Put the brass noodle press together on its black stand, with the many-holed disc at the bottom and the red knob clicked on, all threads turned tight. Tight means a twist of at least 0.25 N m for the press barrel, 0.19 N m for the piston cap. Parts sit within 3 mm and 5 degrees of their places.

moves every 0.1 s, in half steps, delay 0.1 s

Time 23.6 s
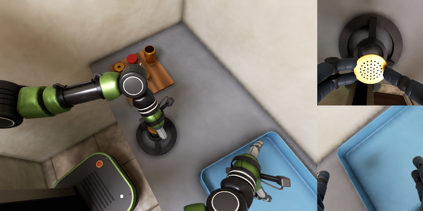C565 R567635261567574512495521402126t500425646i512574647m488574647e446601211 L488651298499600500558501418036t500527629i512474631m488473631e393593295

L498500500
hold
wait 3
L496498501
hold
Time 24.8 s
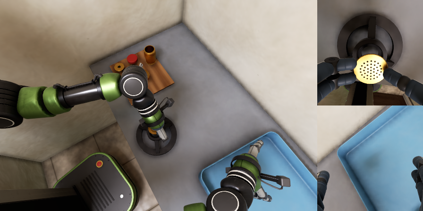C565 R567635261567574512495521402126t500425646i512574647m488574647e446601211 L488652298500600500558500418036t500527629i512474631m488473631e393593295

L496554503
L496550503
L496538501
L498520500
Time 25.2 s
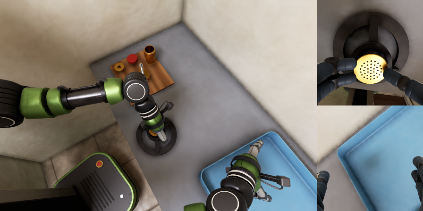C565 R567635261567574512495521402126t500425646i512574647m488574647e446601211 L487660299500600500558500418036t500527629i512474631m488473631e393593295

hold
hold
L496498499
hold
Lt500497499m500502500
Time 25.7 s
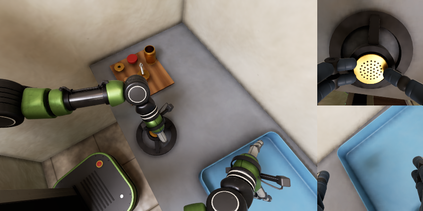C565 R567635261567574512495521402126t500425646i512574647m488574647e446601211 L487663299500600500558500418036t500527629i512474631m488473631e394592295

Lt500499500i500501500m500501500
Lt500501500i500499500m500499500
Lt500502500i500497500m500498500
Lt500504500i500496500m500496500
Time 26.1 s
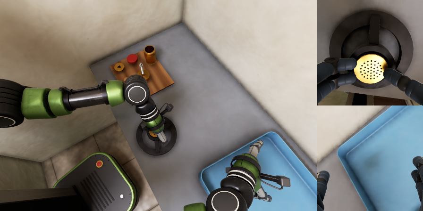C565 R567635261567574512495521402126t500425646i512574647m488574647e446601211 L487663299500600500558500418037t500527629i512473631m488473631e394592295

Lt500505500i500495500m500495500
Lt500504500
hold
L498496500
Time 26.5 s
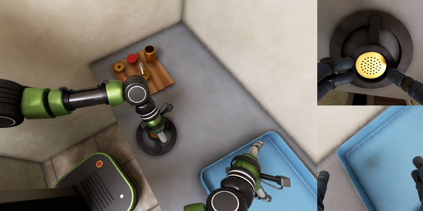C565 R567635261567574512495521402126t500425646i512574647m488574647e446601211 L487663299500600500558500418047t500532629i512468631m488468631e394592295

L498488500t500501500
L498476500
L498458500
L496446499
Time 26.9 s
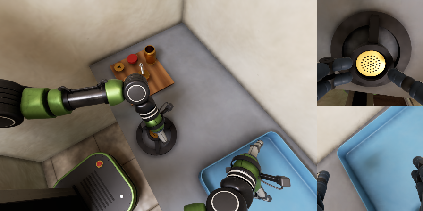C565 R567635261567574512495521402126t500425646i512574647m488574647e446601211 L487661299500600500558500418048t500533629i512468631m488468631e393593295

L496446499
L496458501
L498474502
hold
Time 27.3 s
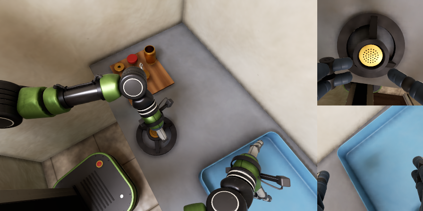C565 R567635261567574512495521402126t500425646i512574647m488574647e446601211 L487652299500600500558500418048t500533629i512468631m488468631e392593295

hold
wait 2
Lt500502502i500498502m500498502
Lt500512510i500490509m500489509
Lt500526516i500475515m500474515
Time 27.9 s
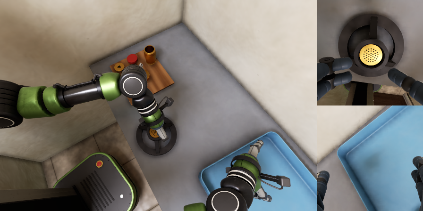C565 R567635261567574512495521402126t500425646i512574647m488574647e446601211 L487652299500600500558500418056t500537633i512464634m488464634e392593295

Lt500534513i500469513m500470513
Lt500528506i500474507m500475507
Lt500517501i500485502m500485502
Li500491500m500491500
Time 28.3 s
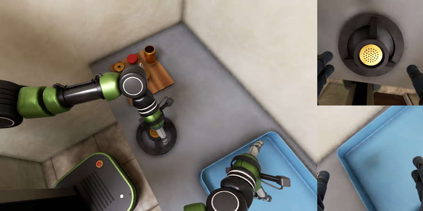C565 R567635261567574512495521402126t500425646i512574647m488574647e446601211 L487652299500600500558500418122t500571646i512432647m488432647e392593295

hold
hold
L498488500t500491500i500509500m500509500
L498474502t500488500i500512500m500512500
L497450508500502498500t500490499i500510499m500510499
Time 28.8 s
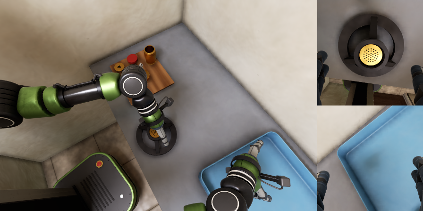C565 R567635261567574512495521402126t500425646i512574647m488574647e446601211 L487651299500600500558500418126t500573646i512428647m488429647e392593295

L493434519503502494500t500491499i500509499m500510499
L487430551506500489500t500490499i500510499m500511499
L483440582510500485500t500489500i500511500m500512500
L477460614513500481500t500489500i500512500m500512500
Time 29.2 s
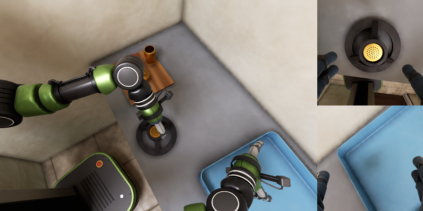C565 R567635261567574512495521402126t500425646i512574647m488574647e446601211 L487642302503600502557500418098t500559646i512443647m488444646e391594296

L474480632517502478500t500490500i500506500m500506500
L473494642520500474500t500496500i500505500m500505500
L473498644520500472500i500501500m500501500
L471500643522500471500t500492500i500508500m500508500
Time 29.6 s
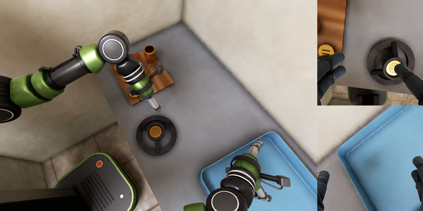C565 R567635261567574512495521402126t500425646i512574647m488574647e446601211 L483637327518598512557499418077t500547646i512453646m488454646e384596301

L471498643522502469500t500498500i500503500m500501500
L471500643522502469500t500490499i500508500m500508500
L473500644522500469500t500502500i500499500m500498500
L473500644522500471500
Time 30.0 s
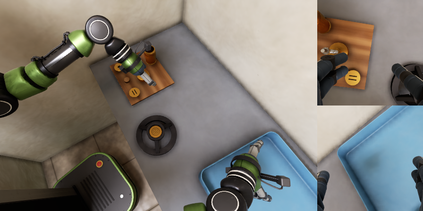C565 R567635261567574512495521402126t500425646i512574647m488574647e446601211 L480637349533592522556499417067t500542646i512458647m488458647e379597305

L473502642522500473500
L475508640520500474500
L479518630515500478500
L486534605513500481500
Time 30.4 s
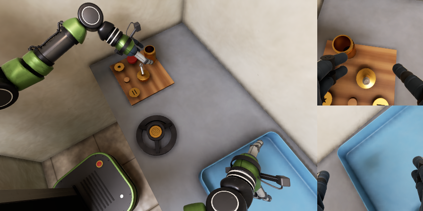C565 R567635261567574512495521402126t500425646i512574647m488574647e446601211 L476637374548582532556500417071t500545646i512457647m488457646e377596311

L492544576510500487500
L498546542507500493500
L499538520
L501522504
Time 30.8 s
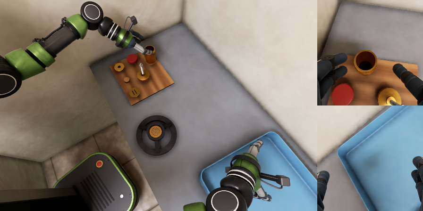C565 R567635262567574512495520402126t500425646i512574647m488574647e446601211 L475644390555575537556500417071t500545646i512457646m488456646e378593318

hold
hold
hold
hold
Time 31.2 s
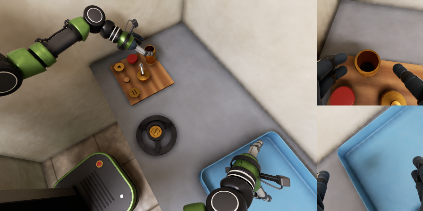C565 R567635261567574512495521402126t500425646i512574647m488574647e446601211 L475647391555574537556500417072t500545646i512457646m488456646e379593319

hold
hold
L500498498
hold
hold
L498498498
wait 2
L503504504t500499500i500501500m500501500
L508514513t500487499i500510500m500510500
